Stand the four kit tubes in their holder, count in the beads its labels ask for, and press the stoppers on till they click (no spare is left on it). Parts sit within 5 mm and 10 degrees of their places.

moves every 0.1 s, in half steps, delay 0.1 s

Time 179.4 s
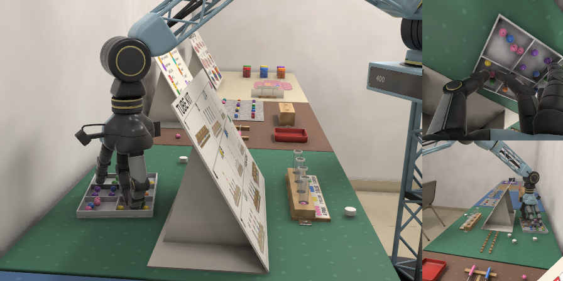C516 R460593477501600499454501589008t500483675i530616664m500514678r470616664e550465518

R500478500
R502462500
R502434500
R504410501
R506390500
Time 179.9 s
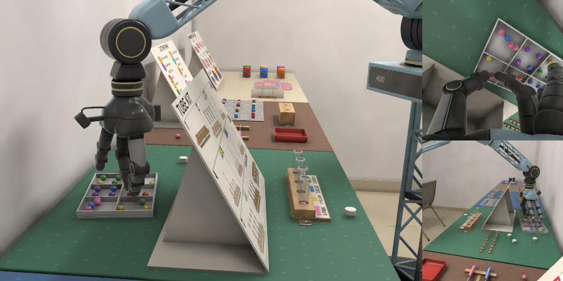C516 R460582477500600499454501589008t500482675i530615665m500514678r470615664e552459519

R510380501
R516374500
R525376500
R533378500
R539380500
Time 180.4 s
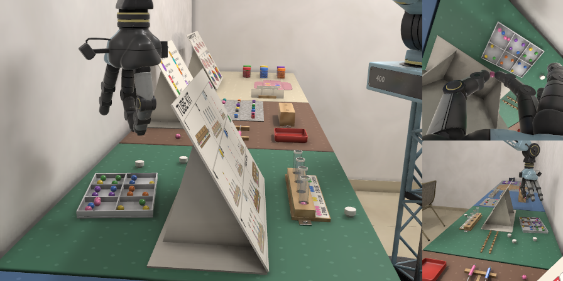C516 R464550477500600499454501589008t500482675i530615665m500514678r470615664e562442522

R551384503
R563392506
R579404508
R595420510
R611448512
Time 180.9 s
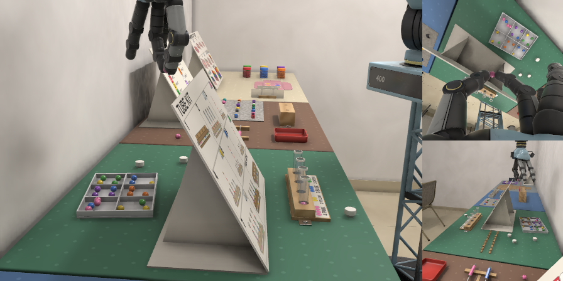C516 R481522478500600499454501589008t500482675i530615665m500514678r470615664e578421528

R619474510
R622504508502498499500
R621528504
R616552499
R609566495
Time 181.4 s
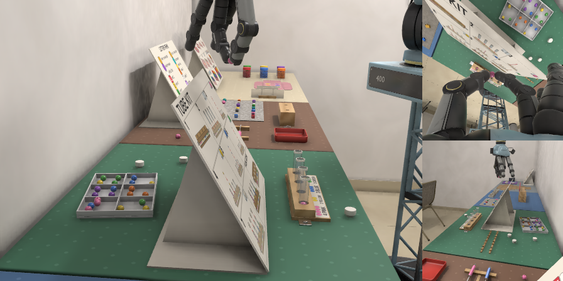C516 R512521480499600499453500588008t500482675i530615665m500514678r470615664e600404535

R599578492
R590584488
R581592483
R573600482
R563606481
